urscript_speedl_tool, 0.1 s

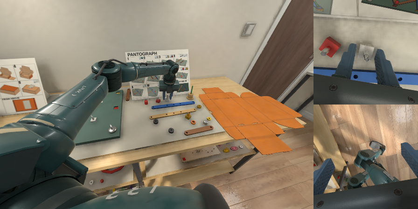R 482 316 -58, 0 100 0, 17 0 -99, 110. L 68 387 555, -1 98 18, 100 0 6, 32. Base. Camera 427, 0 63 78, 100 0 0

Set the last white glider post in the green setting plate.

speedl(in_tool([0.000, 0.000, 0.000, 0.00, 0.00, 0.00]), a=5) # right
rq_move(0) # right
speedl(in_tool([-0.006, -0.003, 0.026, -0.07, 0.00, -0.02]), a=5) # left
rq_move(181) # left
set_base([0.000, 0.000, 0.00])
